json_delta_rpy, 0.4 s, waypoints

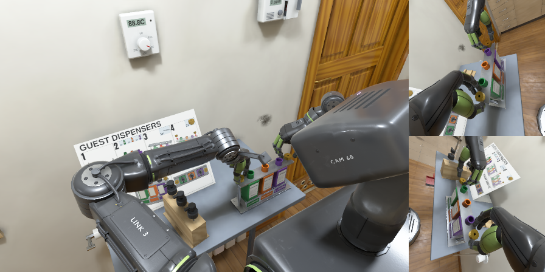R 404 -273 1051, 0 1 -100, 60 80 1, 31, tips 15 24 125, 23 69 125, 7 70 126, -10 41 66, -21 39 60. L 402 -66 1051, -1 1 -100, -58 82 1, 27, tips 17 -27 124, 24 -69 126, 5 -68 125, -10 -40 61, -21 -39 55. Base. Camera -63 295 1625, 73 -37 -58, -48 -87 -4

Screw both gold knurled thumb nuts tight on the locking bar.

{"right": {"position": {"x": 1.2, "y": -2.3, "z": -0.9}, "rotation": {"roll": -0.5, "pitch": -0.4, "yaw": 48.5}, "thumb": {"thumb_x": -0.1, "thumb_y": 0.1, "thumb_z": 0.0}, "index": {"index_x": 0.1, "index_y": 0.8, "index_z": 0.7}, "middle": {"middle_x": 0.0, "middle_y": -0.1, "middle_z": 0.0}, "ring": {"ring_x": 0.0, "ring_y": 0.1, "ring_z": 0.2}, "little": {"little_x": 0.2, "little_y": -0.1, "little_z": -0.1}}, "left": {"position": {"x": 1.4, "y": -1.8, "z": -0.3}, "rotation": {"roll": 0.1, "pitch": -0.7, "yaw": 46.6}, "grip": 0.32, "thumb": {"thumb_x": -1.0, "thumb_y": 2.0, "thumb_z": 0.0}, "index": {"index_x": -1.0, "index_y": -1.0, "index_z": 0.0}, "middle": {"middle_x": 1.2, "middle_y": -1.7, "middle_z": 0.1}, "ring": {"ring_x": 0.2, "ring_y": 1.0, "ring_z": 3.3}, "little": {"little_x": 0.0, "little_y": 0.0, "little_z": 2.0}}, "base": {"forward": 0.0, "left": -0.1, "turn_left": 0.0}}
